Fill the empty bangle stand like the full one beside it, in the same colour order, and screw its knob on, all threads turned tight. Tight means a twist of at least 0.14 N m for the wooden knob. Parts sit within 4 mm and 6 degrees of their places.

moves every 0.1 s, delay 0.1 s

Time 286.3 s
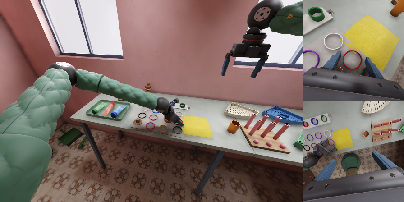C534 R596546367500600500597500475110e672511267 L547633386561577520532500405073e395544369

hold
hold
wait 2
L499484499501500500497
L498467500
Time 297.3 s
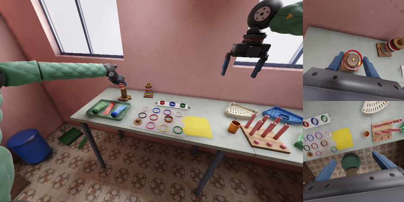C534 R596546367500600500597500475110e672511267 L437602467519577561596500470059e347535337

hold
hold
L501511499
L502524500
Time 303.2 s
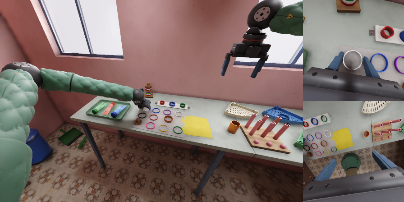C534 R596546367500600500597500475110e672511267 L488632425520582554594500465059e366540354

L486442511
L473448521500499500500
L463458531e487489487
L453473539500498500500e486496488
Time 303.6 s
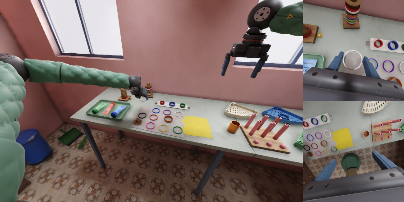C533 R596546367500600500597500475110e672511268 L482610430520582554594500465059e360531348

L448483542500498500500e489501491
L444491545500497500500
L446496544
L446498544501498500500
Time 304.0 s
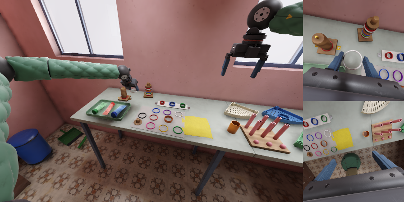C534 R596546367500600500597500475110e672511268 L462602448519582554595500468059e353530342

L449498542501498501500e500507502
L458498534501498501500e504505505
L471498523e506503506
L485498511500499500500
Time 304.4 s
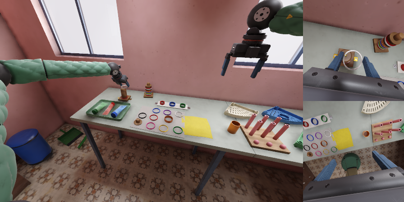C534 R596546367500600500597500475110e672511267 L441603465517582554595500470059e350534340

hold
hold
hold
hold
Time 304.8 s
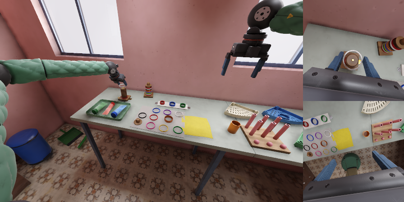C534 R596546367500600500597500475110e672511267 L437602468517582555596500471059e350534339

hold
hold
L502498498
hold
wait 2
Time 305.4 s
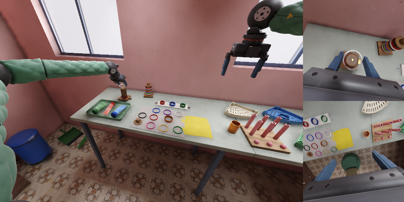C534 R596546367500600500597500475110e672511267 L438602468517582555596500471059e350534340

L501510499
L501522499
L500530499
L500531499e509512511
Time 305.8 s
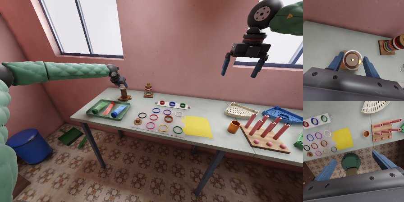C534 R596546367500600500597500475110e672511267 L438608468517582554596500471059e350536340

L500533498e510510511
L500532498
L500529498
L501523499
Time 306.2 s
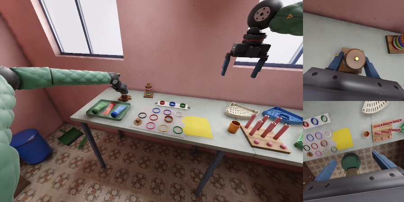C534 R596546367500600500597500475110e672511267 L438623468517582554596500471059e352540342

L500513499
L500505499501500500513
hold
hold
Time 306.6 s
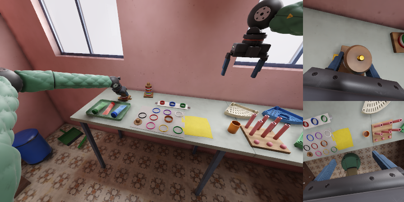C534 R596546367500600500597500475110e672511267 L438628468517582555596500471061e352543343

hold
hold
hold
L498485490
L497472479
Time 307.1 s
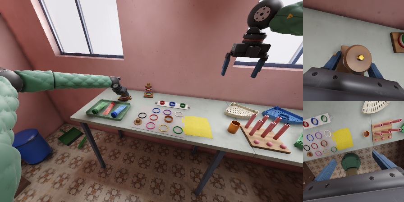C534 R596546367500600500597500475110e672511267 L438628468517582555596500471072e352543343

L503463468500501500500e488488487
L515466460499502500500
L533476455499502501500
L547488453498503501500
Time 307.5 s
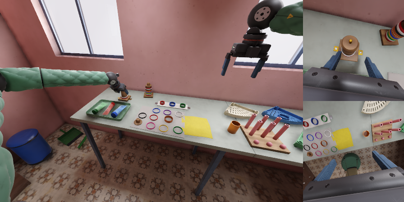C533 R596546367500600500597500475110e673511267 L441615455518582555595500469072e346539336

L555497454498504501500e516493514
L555499454498504500500e519490516
L555498454499504500500
L556497453499505500500
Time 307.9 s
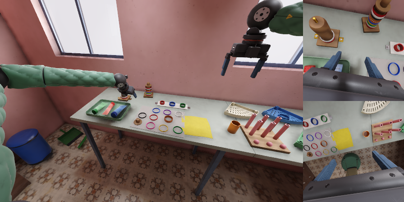C534 R596546367500600500597500475110e672511267 L462614436520583552594500465072e348535338

L556498453498505501500e528493523
L556499453498504501500e532491525
L557498454499504500500e536491526
L556499454499504500500e537493526
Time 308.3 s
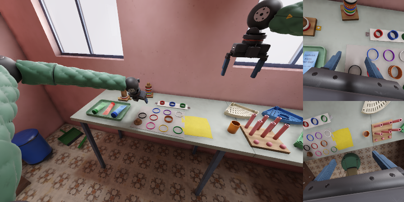C534 R596546367500600500597500475110e672511268 L485614417522584549591501459072e357532346

L556498453498504500500e542493527
L556498452498504501500e546494528
L555498454499505501500e549493527
L554499454499505500500e551493525
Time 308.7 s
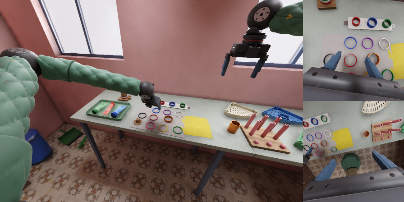C534 R596546367500600500597500475110e672511268 L507614398524585547589501454072e372528355

L554500454499504500500
L553502455498504500500
L549506459499504501500
L544511462499504501500
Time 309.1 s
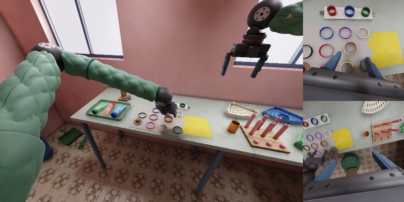C534 R596546367500600500597500475110e671511268 L529614380526586543586500449072e393525365

L532517472
L518520482e527514511
L507514491500501499500e514510506
hold
